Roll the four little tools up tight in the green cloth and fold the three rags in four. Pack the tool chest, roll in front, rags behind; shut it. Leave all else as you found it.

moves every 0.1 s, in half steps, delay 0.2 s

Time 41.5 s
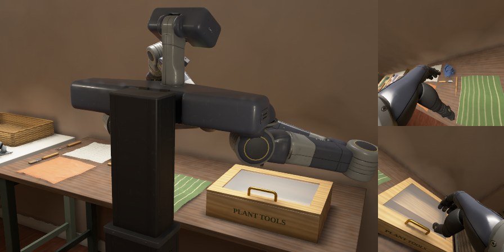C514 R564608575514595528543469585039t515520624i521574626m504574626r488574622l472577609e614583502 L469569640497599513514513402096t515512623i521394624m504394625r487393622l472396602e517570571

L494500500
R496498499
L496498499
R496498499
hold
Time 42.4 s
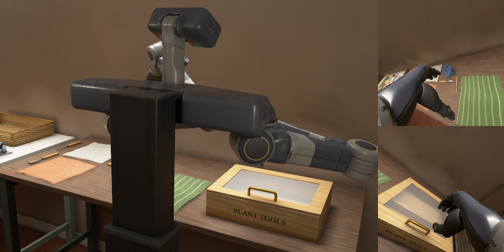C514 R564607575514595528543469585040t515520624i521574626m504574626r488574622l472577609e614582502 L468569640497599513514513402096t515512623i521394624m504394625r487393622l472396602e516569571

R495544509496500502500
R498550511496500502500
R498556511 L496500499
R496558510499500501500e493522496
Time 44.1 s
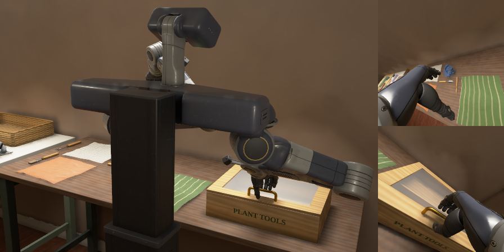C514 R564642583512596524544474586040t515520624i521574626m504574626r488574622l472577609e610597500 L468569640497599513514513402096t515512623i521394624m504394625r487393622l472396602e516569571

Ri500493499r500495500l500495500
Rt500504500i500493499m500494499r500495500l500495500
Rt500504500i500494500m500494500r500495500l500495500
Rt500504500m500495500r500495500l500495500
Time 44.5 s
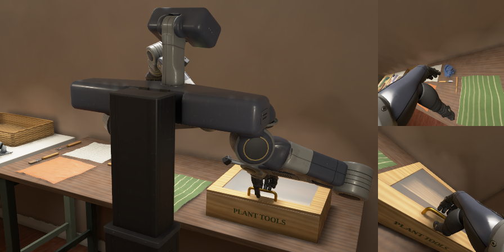C514 R564642583512596524544474586029t515524624i521567625m504569626r488569622l472571609e610597500 L468569640497599513514513402096t515512623i521394624m504394625r487393622l472396602e516569571

Rt500504500i500496500m500495500r500494500l500495500
Rt500504500i500494500m500495500r500495500l500495500
Rt500504500m500495500r500494500l500495500
Rt500504500i500495500m500495500r500494500l500495500
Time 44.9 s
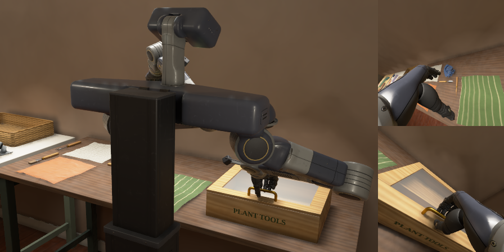C514 R564642583512596524544474586018t515529624i521561625m504562625r488562622l472565609e610597500 L468569640497599513514513402096t515512623i521394624m504394625r487393622l472396602e516569571

Rt500504500i500494500m500495500r500494500l501495500
Rt500505500i500494500m500495500r500494500l501495500
Rt500505500m500495500r500495500l500495500
Rt500505500i500497499m500496500r500499499l500495500
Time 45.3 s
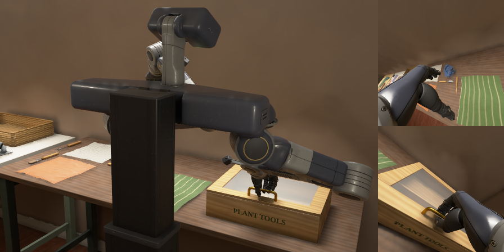C514 R564642583512596524544474586008t515533624i521555626m504556626r488556622l472559609e610597500 L468569640497599513514513402096t515512623i521394624m504394625r487393622l472396602e516569571

Rt500505500i500498499r500500499
Rt500505498i500495498m500499499r500498499l500495500
Rt501514495i499491497m500497498l501498499
Rt502522490i498486495m500495497r501496498l501497499
Rt503524489i498486494m500495497r501495498l501497499
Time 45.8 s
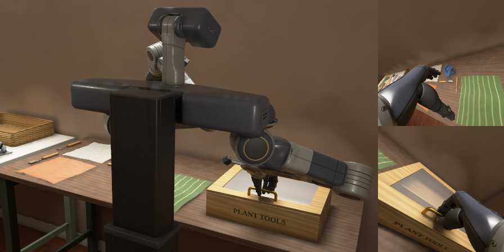C514 R564642583512596524543474586000t515538625i521552626m504551625r487554622l472554610e610597500 L468569640497599513514513402096t515512623i521394624m504394625r487393622l472396602e516569571

Rt503524489i499484493m501495498r501496498l501498499
R497492497r500497499l501497499
R499486499499502501500
R499480499
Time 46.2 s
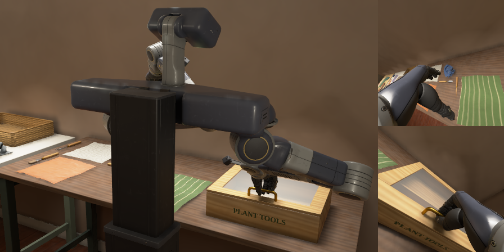C514 R564642583512597523543474586000t515540624i518550625m504548624r488552621l472554610e610597500 L468569640497599513514513402096t515512623i521394624m504394625r487393622l472396602e516569571

R500478500
R501474501499502501500
R502466504
R503458506499500501500
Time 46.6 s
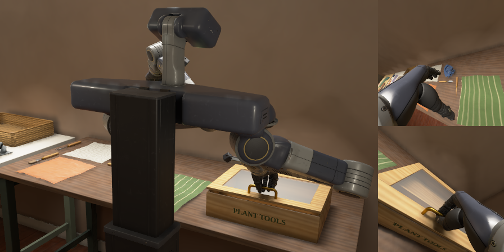C514 R565639583511597522543475587000t515540624i518550625m505548624r487552621l472554610e610596501 L468569640497599513514513402096t515512623i521394624m504394625r487393622l472396602e516569571

R505452510497500503500e506474514
R506446514496502502500e509468522
R509442517496502502500e506464525
R509440520496502504500
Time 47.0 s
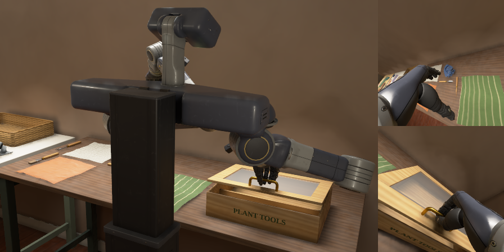C514 R565633585510597521543477587000t515540624i518550625m505548624r487552621l472554610e611592503 L468569640497599513514513402096t515512623i521394624m504394625r487393622l472396602e516569571

R512442522496502504500
R512444525496502502500
R514444526496502502500
R514446529496502504500e501466523
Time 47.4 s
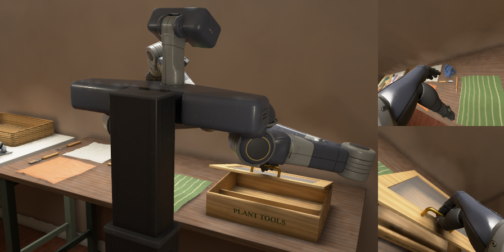C514 R567621589508598517544481588000t515540624i518550625m505547624r487551621l472554610e613585508 L468569640497599513514513402096t515512623i521394624m504394625r487393622l472396602e516569571

R515448531496502504500t502523490r500499500l501496499e501462520
R517450532497500503500
R518452533496500502500
R517458532496502502500
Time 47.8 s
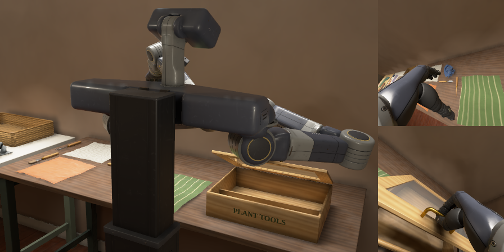C514 R571609595506599512545486588000t515540624i518550625m505547624r487551621l472554610e613577513 L468569640497599513514513402096t515512623i521394624m504394625r487393622l472396602e516569571

R515464531497502503500
R513472524499502501500
R509480517499502501500t502523490r501497499
R506488508
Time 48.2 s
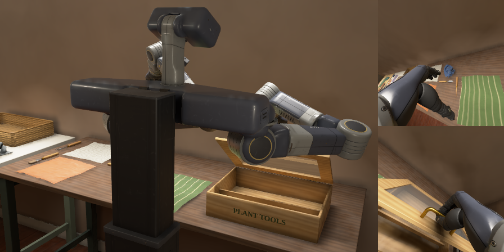C514 R574600602504600509544490589000t515540624i518550625m505547624r487550621l472554610e612572518 L468569640497599513514513402096t515512623i521394624m504394625r487393622l472396602e516569571

Rl501496498
hold
hold
R503492506499502501500
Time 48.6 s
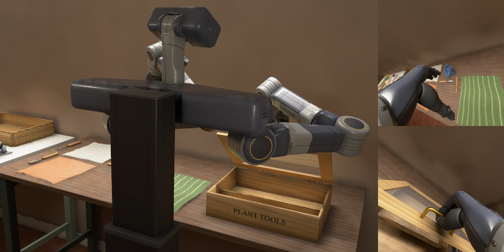C514 R575597605504600508544491589000t515540624i518550625m505547624r488549621l472554610e612571520 L468569640497599513514513402096t515512623i521394624m504394625r487393622l472396602e516569571

R509484514
R513478524496502502500
R515472531494502503500
R520468538494502503500e487476532
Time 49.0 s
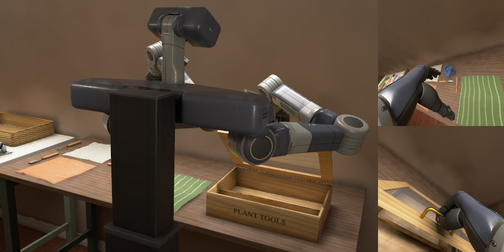C514 R576595607503600507544493589000t515540624i518549625m505547624r488549621l472553609e611570521 L468569640497599513514513402096t515512623i521394624m504394625r487393622l472396602e516569571

R523468543494502503500e484472534
R524468544494502503500r500499500e481474537
R526470546493502504500t501523490l500497499e479476540
R526474549492502503500
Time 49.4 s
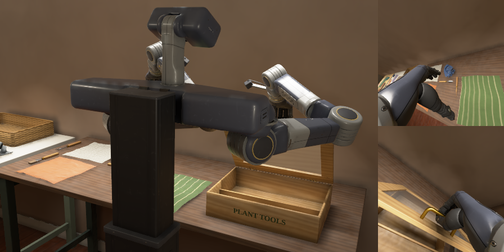C514 R581589615501600501544498590000t515540624i519549625m505547624r488548621l472553609e609565527 L468569640497599513514513402096t515512623i521394624m504394625r487393622l472396602e516569571

R526476549493502502500
R526478549494502503500i501486494r500498499l499497499
R527480550494502503500
R526484546494502503500
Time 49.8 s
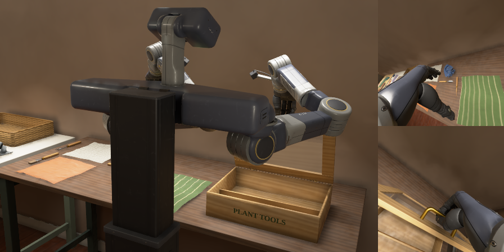C514 R585584625498600496544505589000t515540623i519549625m505547624r488548621l472553609e604561536 L468569640497599513514513402096t515512623i521394624m504394625r487393622l472396602e516569571

R523488540496502502500l499496499
R518490531497502500500
R513492521497502500500l500496499
R509496508
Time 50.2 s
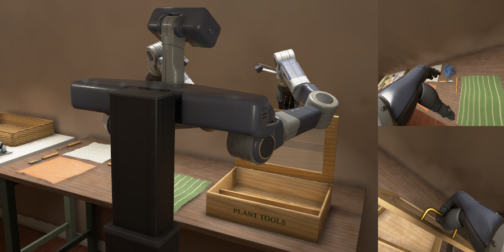C514 R591580636495599491544511589000t514540623i518549625m505547624r488547621l471553609e597558545 L468569640497599513514513402096t515512623i521394624m504394625r487393622l472396602e516569571

hold
Rt501522491
hold
Rl500495499
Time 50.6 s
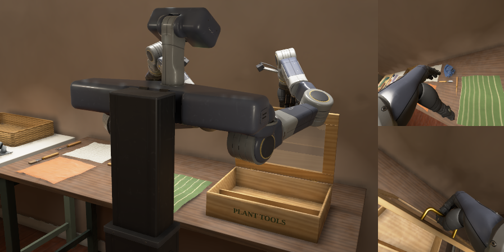C514 R592580638495599490544512589000t514540623i518549625m505547624r488547621l471553609e594557548 L468569640498599513514513402096t515512623i521394624m504394625r487393622l472396602e516569571

R503498494 B501500500
R500498492 B503500500
R498498487e505496491 B505500500
R497498486l501495498 B506500500
R495498482 B508500500
